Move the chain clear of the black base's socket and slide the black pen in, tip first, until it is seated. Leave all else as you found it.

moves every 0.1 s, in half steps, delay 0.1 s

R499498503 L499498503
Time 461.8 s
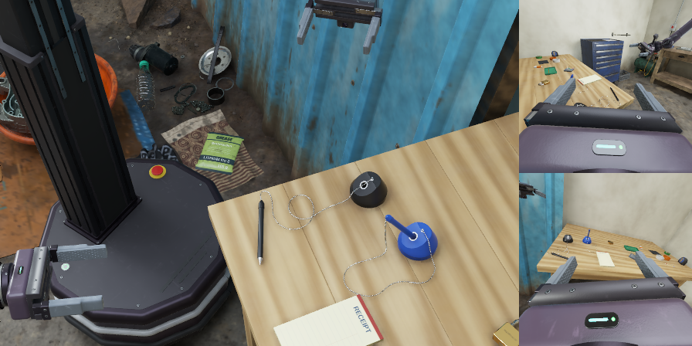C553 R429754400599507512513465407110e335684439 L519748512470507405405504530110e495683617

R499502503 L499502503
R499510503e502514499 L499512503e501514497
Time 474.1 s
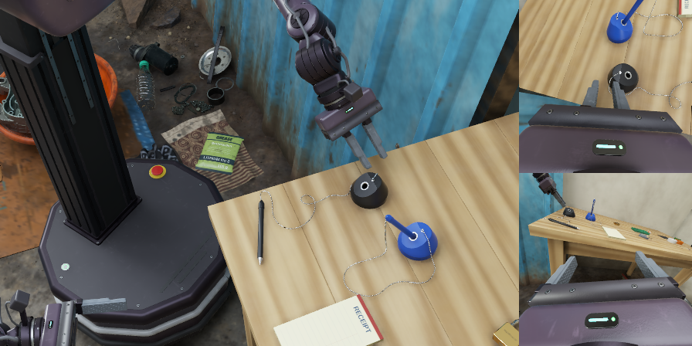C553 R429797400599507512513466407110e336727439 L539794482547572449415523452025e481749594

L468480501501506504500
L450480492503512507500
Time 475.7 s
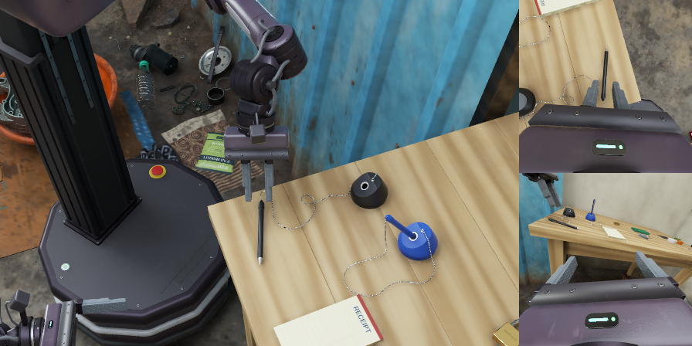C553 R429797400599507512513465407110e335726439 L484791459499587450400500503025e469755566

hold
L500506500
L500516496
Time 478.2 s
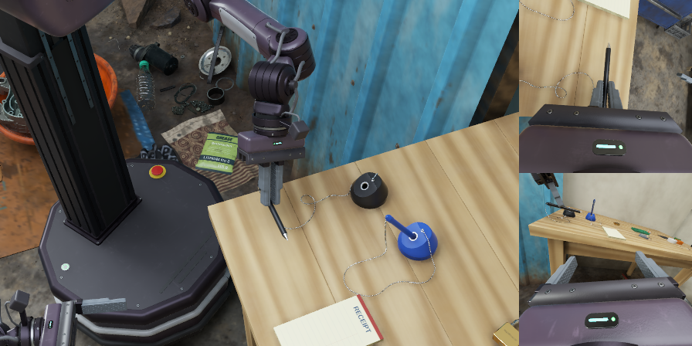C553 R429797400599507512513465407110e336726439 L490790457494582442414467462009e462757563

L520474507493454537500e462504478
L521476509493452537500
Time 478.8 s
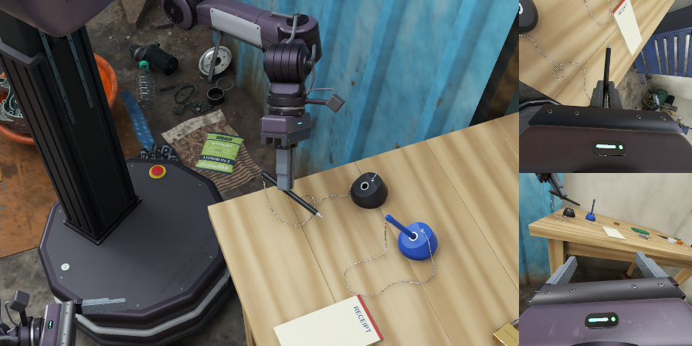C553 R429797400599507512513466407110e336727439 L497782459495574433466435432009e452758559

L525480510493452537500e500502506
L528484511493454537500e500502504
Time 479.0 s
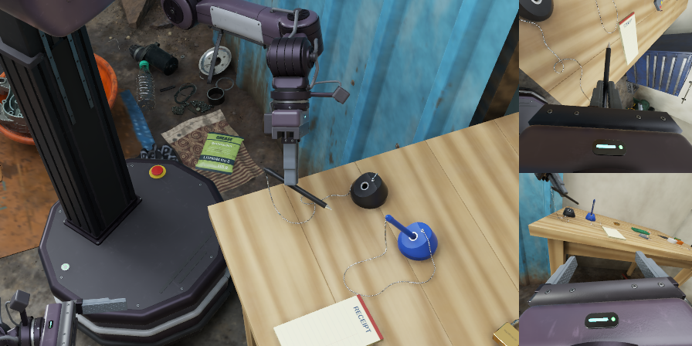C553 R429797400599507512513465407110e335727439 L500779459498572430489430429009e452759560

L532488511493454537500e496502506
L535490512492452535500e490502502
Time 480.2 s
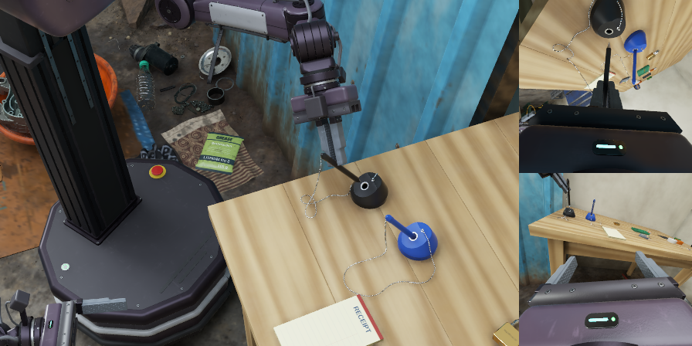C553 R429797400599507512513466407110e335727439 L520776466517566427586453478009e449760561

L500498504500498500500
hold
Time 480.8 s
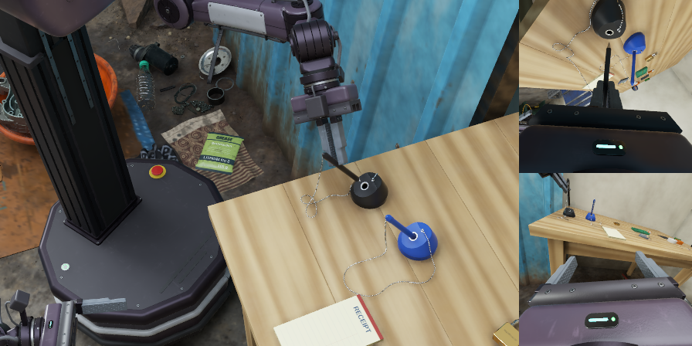C553 R429797400599507512513466407110e335727439 L520776466518566427586454479009e448760561

hold
L501502504498500501500
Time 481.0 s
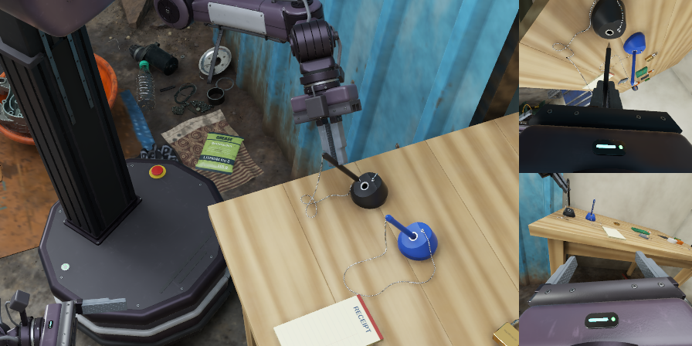C553 R429797400599507512513466407110e335727439 L520776466518566427586454479009e448760561

L503506503
L507512506
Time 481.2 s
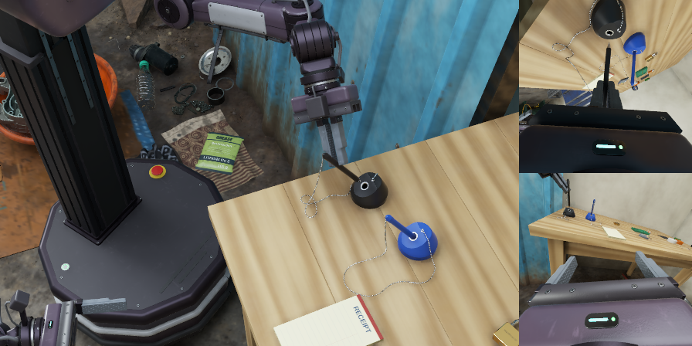C553 R429797400599507512513466407110e335727439 L520777466518566427586454480009e448760561

L511516506
L511518506
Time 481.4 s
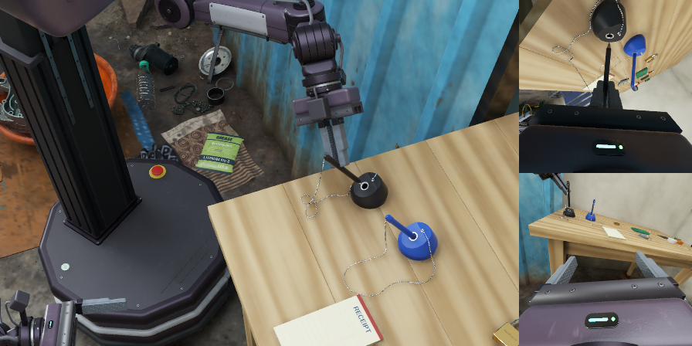C553 R429797400599507512513466407110e335727439 L521778467518566427586454480009e448760562

L511516506
L509516507
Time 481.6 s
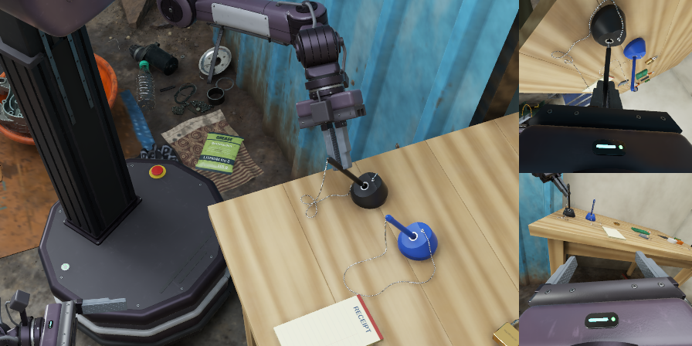C553 R429797400599507512513466407110e335727439 L523781467518566427586454480009e449760562

L509516507
L509516507
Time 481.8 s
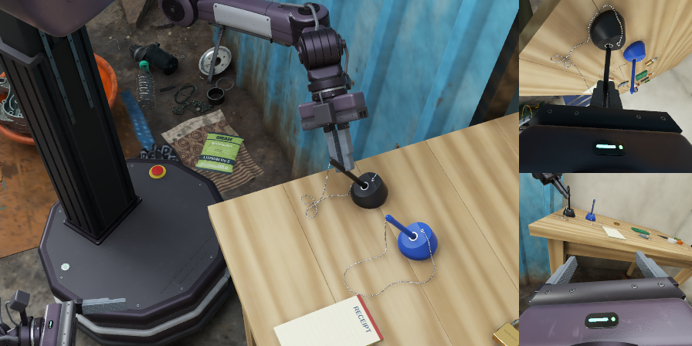C553 R429797400599507512513466407110e335727439 L524783467518566427586454480009e450760563

L511514506
L509514507
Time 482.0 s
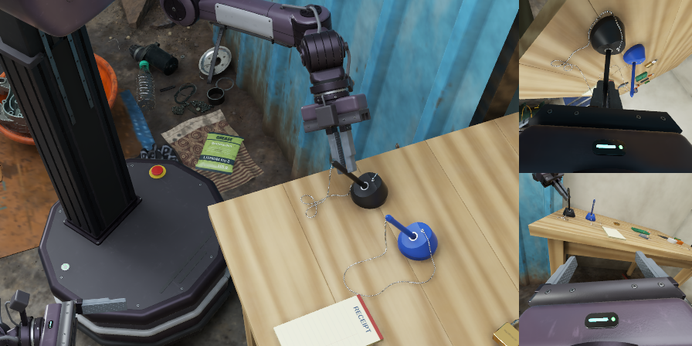C553 R429797400599507512513465407110e335727439 L525785468518566427586454480009e451760564

L508514505
L506510504
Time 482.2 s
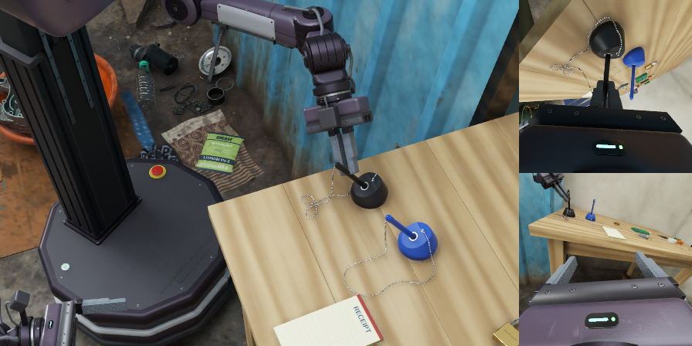C553 R429797400599507512513466407110e335727439 L526786468518566427586454480009e451760564

L504506505
hold
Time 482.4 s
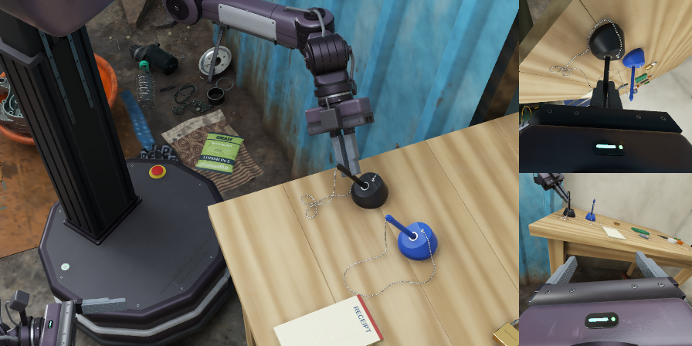C553 R429797400599507512513465407110e335727439 L526787468518565426586454480009e452760564

hold
hold
L501506504503500501531
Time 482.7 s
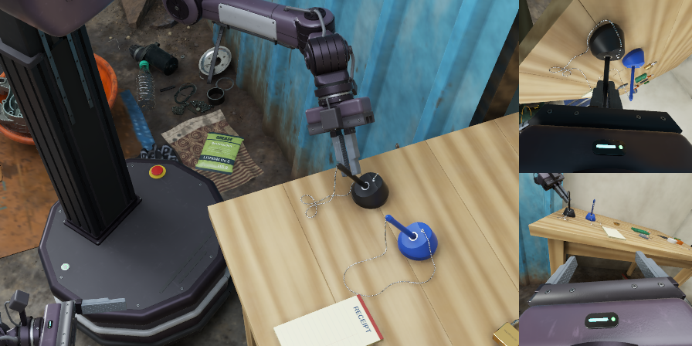C553 R429797400599507512513465407110e336727439 L527787468518565426586454480009e452760564

hold
L500506504
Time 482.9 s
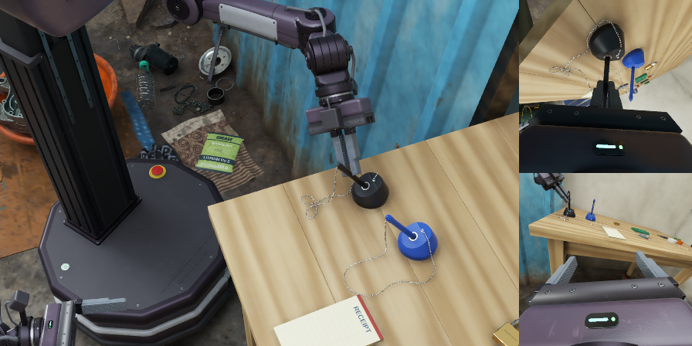C553 R429797400599507512513465407110e336727439 L527787468517565426586454480009e452760564

hold
hold
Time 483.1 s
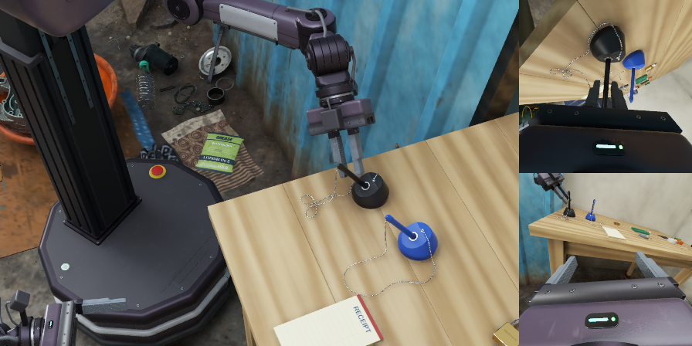C553 R429797400599507512514466407110e336727439 L527788469517566427587454479027e452760564

hold
hold
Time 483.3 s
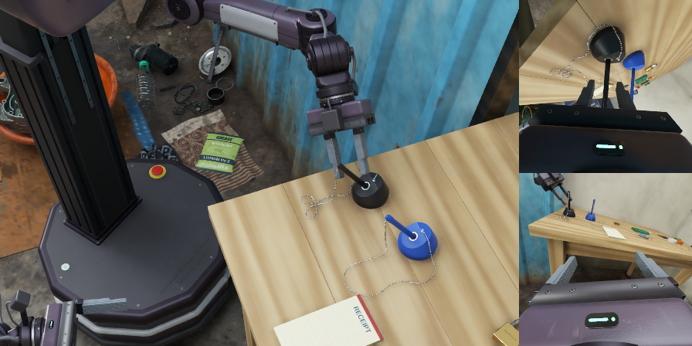C553 R429797400599507512514466407110e336727439 L527788469517566427587454479040e452760564

hold
L500496504
L499492509
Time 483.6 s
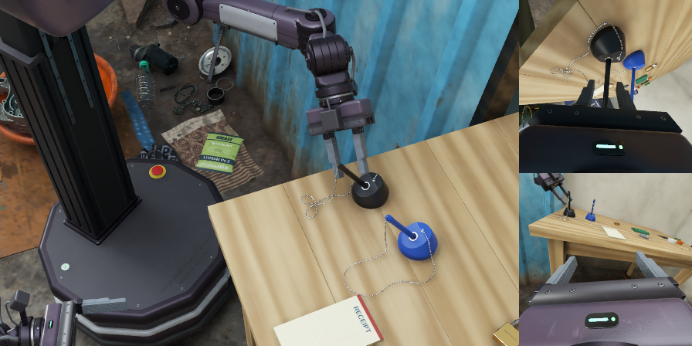C553 R429797400599507512514465407110e335727439 L527788469517566427587454479040e452760564

L495484519
L491472531
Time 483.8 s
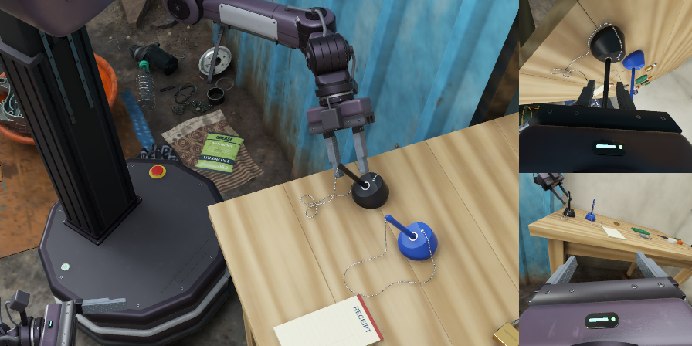C553 R429797400599507512513466407110e335727439 L527787469517566427587454479040e452760565

L488456547e481502495
L485444561
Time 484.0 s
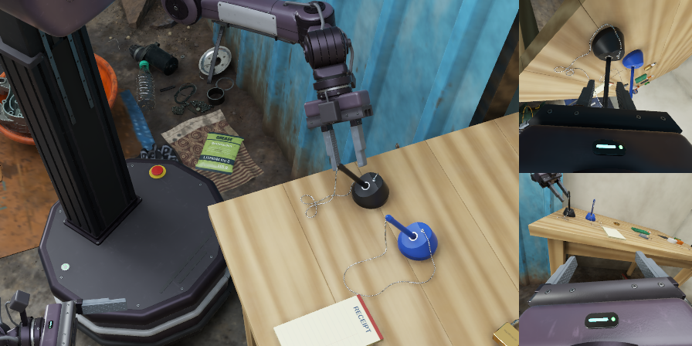C553 R429797400599507512513466407110e335727439 L526784472518566427587454479040e451760565

L485440568e496498495
L487444565e511498502
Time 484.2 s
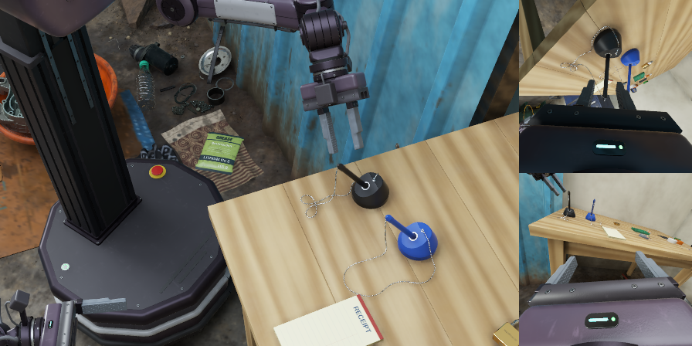C553 R429797400599507512513465407110e335727439 L524778479518566427586454480040e448761564

L490456553e525500514
L495470536e535504536
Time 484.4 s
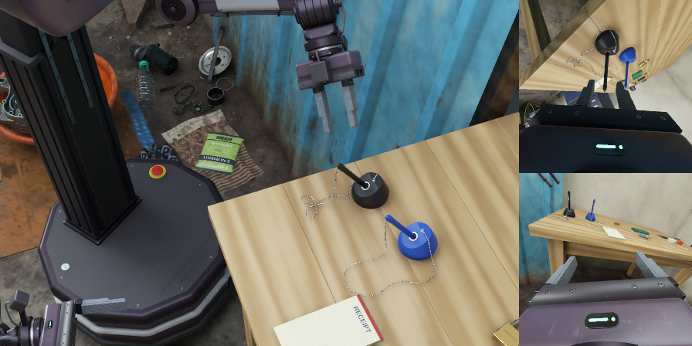C553 R429797400599507512513465407110e336727439 L522772486518566427586454480040e448760564

L495482521e530504540
Le517502521
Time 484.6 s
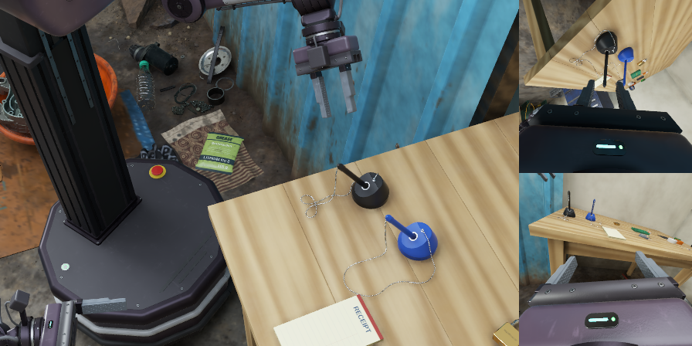C553 R429797400599507512513466407110e336727439 L522769490518566427586454480040e452761568

hold
hold
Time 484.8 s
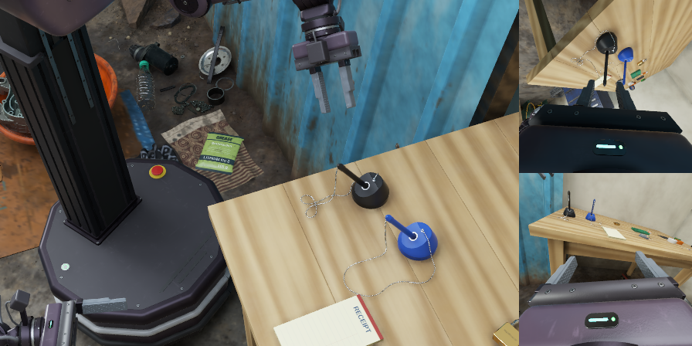C553 R429797400599507512514465407110e336727439 L522768491518566427587454480040e453761571

hold
hold
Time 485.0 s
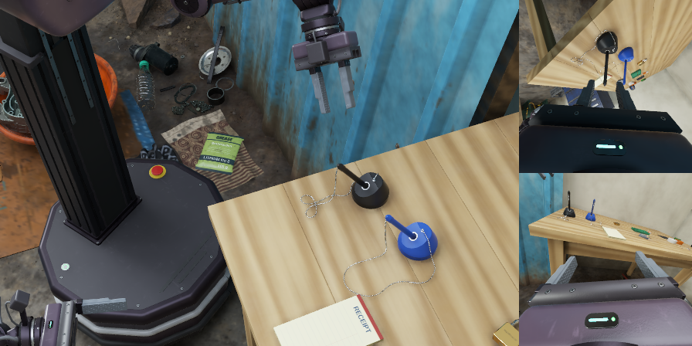C553 R429797400599507512513466407110e336727439 L521768491518566427587454479040e454761571

hold
hold
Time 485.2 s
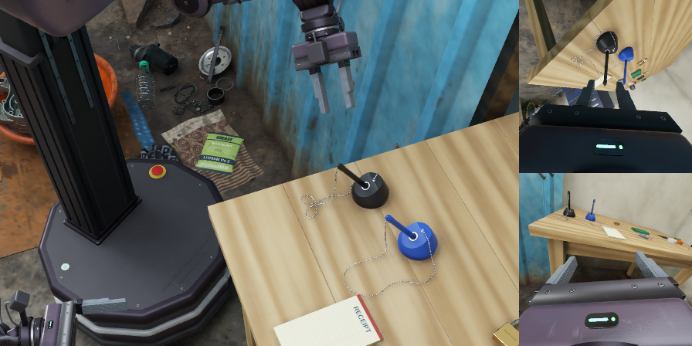C553 R429797400599507512513466407110e336727439 L521768491517566427587454479040e454761571

hold
hold
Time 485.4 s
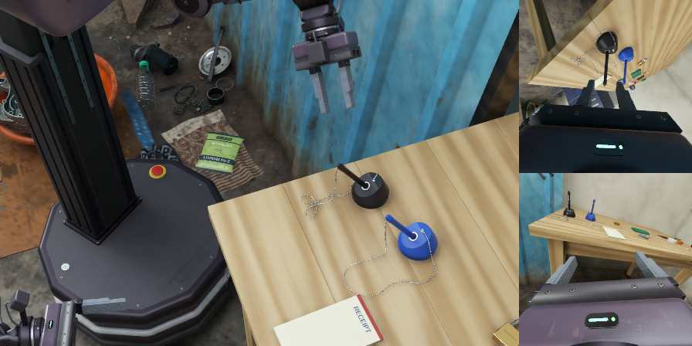C553 R429797400599507512513465407110e336727439 L521768491517566427587454479040e454761571

hold
hold
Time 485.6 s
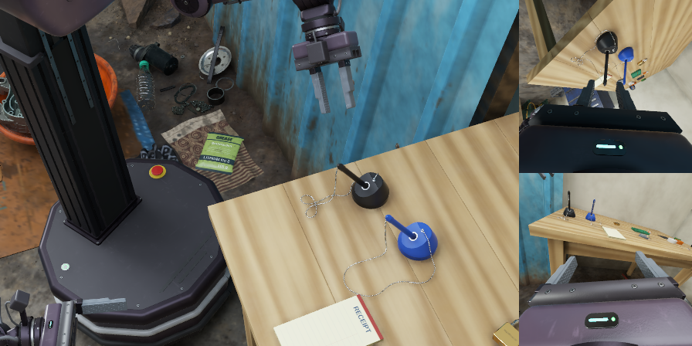C553 R429797400599507512513466407110e336727439 L521768491517566427587454479040e454761571

hold
hold
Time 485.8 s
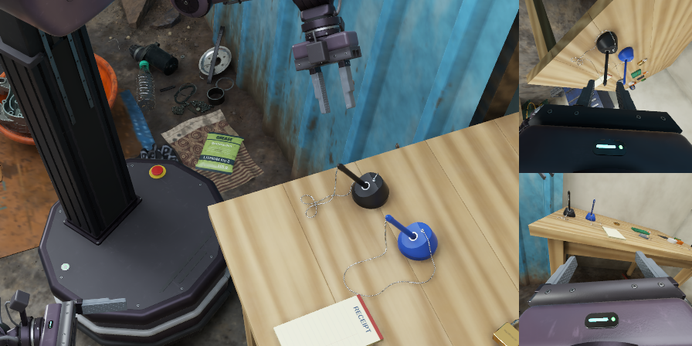C553 R429797400599507512513466407110e336727439 L521768491517566427587454479040e454761571

done
